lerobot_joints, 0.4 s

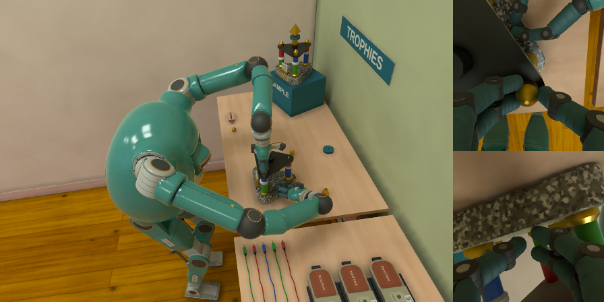R joints 82 36 -71 56 -37 84 0, 467 -10 58, -56 72 -41, -83 -50 26, 4, tips 0 -11 146, 12 10 147, -12 10 147. L joints 121 37 -85 106 -78 80 4, 398 -28 175, 0 1 -100, 2 -100 -1, 14, tips 0 17 145, 12 -14 146, -12 -15 146. Torso joints 428. Base. Camera 422 -884 1056, -14 74 -66, 99 8 -11
{"right_j1.pos": 81.9, "right_j2.pos": 36.4, "right_j3.pos": -70.9, "right_j4.pos": 55.8, "right_j5.pos": -37.1, "right_j6.pos": 84.0, "right_j7.pos": 0.1, "right_grip.pos": 3, "right_thumb_x.pos": 0.0, "right_thumb_y.pos": -10.7, "right_thumb_z.pos": 145.9, "right_index_x.pos": 11.5, "right_index_y.pos": 10.3, "right_index_z.pos": 146.6, "right_middle_x.pos": -11.5, "right_middle_y.pos": 9.8, "right_middle_z.pos": 146.8, "left_j1.pos": 120.9, "left_j2.pos": 37.4, "left_j3.pos": -84.8, "left_j4.pos": 105.6, "left_j5.pos": -78.0, "left_j6.pos": 80.0, "left_j7.pos": 3.6, "left_grip.pos": 11, "left_thumb_x.pos": 0.0, "left_thumb_y.pos": 16.5, "left_thumb_z.pos": 145.0, "left_index_x.pos": 11.5, "left_index_y.pos": -13.5, "left_index_z.pos": 146.2, "left_middle_x.pos": -11.5, "left_middle_y.pos": -15.0, "left_middle_z.pos": 146.3, "t1.pos": 427.8, "forward.pos": 0.0, "left.pos": 0.0, "turn_left.pos": 0.0}

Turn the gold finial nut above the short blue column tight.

{"right_j1.pos": 81.6, "right_j2.pos": 36.3, "right_j3.pos": -71.2, "right_j4.pos": 55.7, "right_j5.pos": -37.7, "right_j6.pos": 83.5, "right_j7.pos": -0.3, "right_grip.pos": 0, "right_thumb_x.pos": 0.0, "right_thumb_y.pos": -10.6, "right_thumb_z.pos": 145.9, "right_index_x.pos": 11.5, "right_index_y.pos": 4.4, "right_index_z.pos": 145.4, "right_middle_x.pos": -11.5, "right_middle_y.pos": 10.2, "right_middle_z.pos": 146.0, "left_j1.pos": 118.5, "left_j2.pos": 37.0, "left_j3.pos": -81.7, "left_j4.pos": 105.7, "left_j5.pos": -79.6, "left_j6.pos": 82.7, "left_j7.pos": -46.3, "left_grip.pos": 0, "left_thumb_x.pos": 0.0, "left_thumb_y.pos": 3.7, "left_thumb_z.pos": 139.8, "left_index_x.pos": 11.5, "left_index_y.pos": -3.0, "left_index_z.pos": 142.1, "left_middle_x.pos": -11.5, "left_middle_y.pos": -4.7, "left_middle_z.pos": 142.8, "t1.pos": 427.3, "forward.pos": 0.0, "left.pos": 0.0, "turn_left.pos": 0.0}
